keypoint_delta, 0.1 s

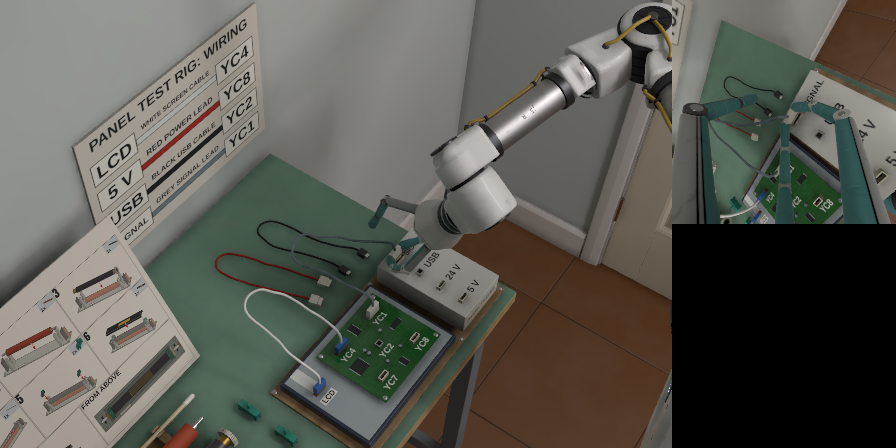R 103 1355 1051, -40 84 36, 65 54 -54, 49, tips 0 -51 199, 19 10 201, -17 12 200. Base. Camera 1437, 0 78 63, 100 0 0

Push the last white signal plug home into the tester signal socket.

R483490513539539468527504478t500499500i493499498m507499498 B500500500
